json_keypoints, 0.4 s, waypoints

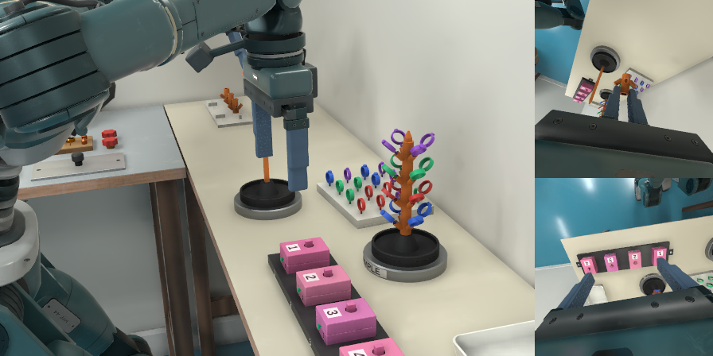R 315 -362 227, 0 0 -100, 0 100 0, 110. L 443 175 232, 15 -50 -85, 94 33 -2, 14. Base. Camera 73 -1092 515, 27 89 -37, 95 -31 -5
{"right": {"points": [315.0, -362.3, 346.9, 315.2, -427.4, 226.9, 315.0, -297.4, 226.9]}, "left": {"points": [424.7, 235.3, 334.4, 459.2, 180.7, 231.8, 426.9, 169.5, 232.6]}, "base": [0.0, 0.0, 0.000]}

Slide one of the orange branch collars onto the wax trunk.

{"right": {"points": [315.1, -362.4, 346.6, 315.2, -427.3, 226.6, 315.1, -297.3, 226.6]}, "left": {"points": [424.1, 94.3, 355.3, 427.2, 17.7, 261.9, 399.1, 21.8, 261.9]}, "base": [-0.1, 0.0, 0.000]}
